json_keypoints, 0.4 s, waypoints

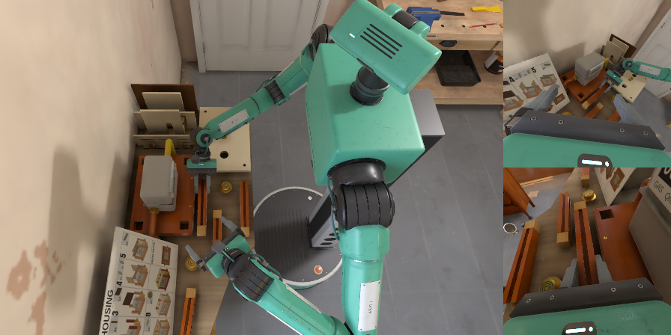R 490 -3 56, 1 76 -65, 100 0 2, 32. L 442 262 371, 55 -65 -53, -77 -64 0, 110. Base. Camera 371 506 1283, -6 -44 -90, -100 3 5
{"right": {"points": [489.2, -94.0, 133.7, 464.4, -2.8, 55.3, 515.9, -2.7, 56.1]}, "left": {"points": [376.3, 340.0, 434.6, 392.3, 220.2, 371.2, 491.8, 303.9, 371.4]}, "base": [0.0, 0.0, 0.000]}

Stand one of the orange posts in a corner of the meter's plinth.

{"right": {"points": [495.1, -57.7, 278.7, 500.5, 15.9, 183.6, 518.9, 20.9, 190.7]}, "left": {"points": [376.1, 339.7, 434.8, 392.1, 220.0, 371.3, 491.6, 303.7, 371.6]}}
